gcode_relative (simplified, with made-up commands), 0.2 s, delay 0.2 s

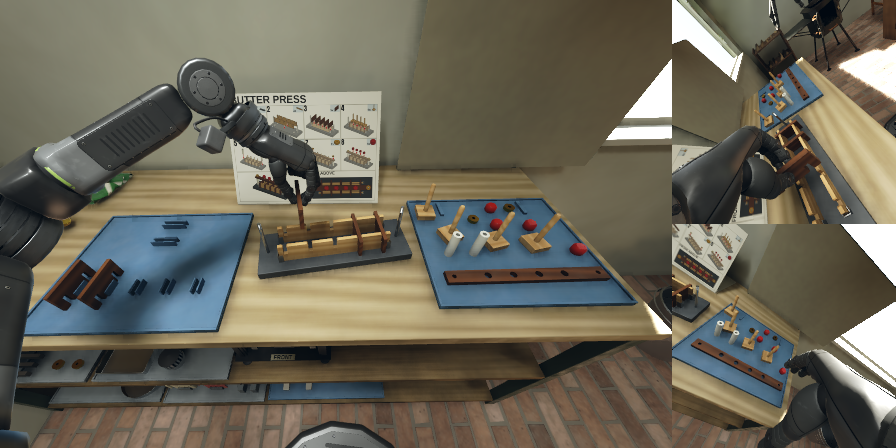R 370 -435 259, 0 0 -100, 100 0 0, 96, tips 15 -12 123, 21 106 124, 4 106 125, -13 107 122, -28 104 102. L 519 122 186, 0 0 -100, -22 97 0, 3, tips 15 -39 125, 23 -57 125, 6 -56 125, -10 -42 56, -22 -42 51. Base. Head 6 37. Camera 154 7 496, 69 8 -72, 10 -99 -2

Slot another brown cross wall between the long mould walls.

T2 G91 G1 X5.8 Y-17.4 Z-27.7 A0.0 B0.0 C0.0 S0.1
